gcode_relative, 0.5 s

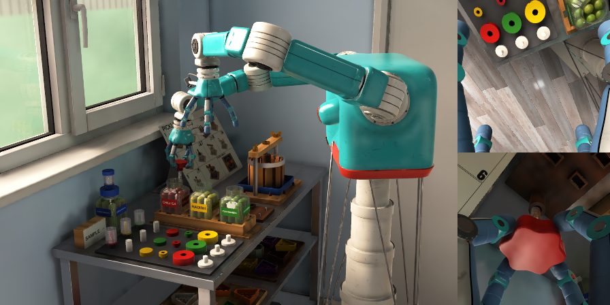R 616 -253 148, 10 -1 -99, 43 90 3, 44, tips 0 -29 122, 31 0 123, 0 28 122, -31 0 122. L 480 105 369, 0 0 -100, 0 -100 0, 126, tips 0 73 123, 73 0 123, 0 -73 123, -73 0 123. Base. Camera 346 1711 732, 5 -96 -27, -100 -5 -1

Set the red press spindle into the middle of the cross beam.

T1 G91 G1 X-106.0 Y-44.9 Z50.5 A0.3 B-0.3 C-22.5 S29.3
